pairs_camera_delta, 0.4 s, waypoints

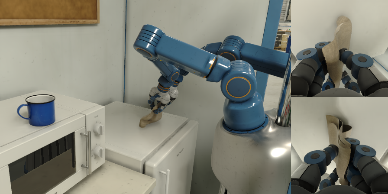R 89 31 1419, -44 83 34, 76 55 -34, 2, tips 0 -13 118, 16 12 121, -15 11 121. L 47 51 1349, -31 77 56, -81 -52 26, 1, tips 0 8 116, 15 -16 118, -15 -15 118. Camera 1426, 5 -95 -31

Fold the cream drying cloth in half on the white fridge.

R: position x=+5 y=+0 z=-3 rotation rx=-0.5 ry=+0.2 rz=-0.8 grip=-2 thumb thumb_x=+0 thumb_y=+18 thumb_z=-13 index index_x=+0 index_y=-14 index_z=-8 middle middle_x=+0 middle_y=-14 middle_z=-7 | L: position x=+6 y=+0 z=-3 rotation rx=-0.3 ry=+0.2 rz=-0.8 grip=-1 thumb thumb_x=+0 thumb_y=-13 thumb_z=-10 index index_x=+0 index_y=+12 index_z=-7 middle middle_x=+0 middle_y=+12 middle_z=-7
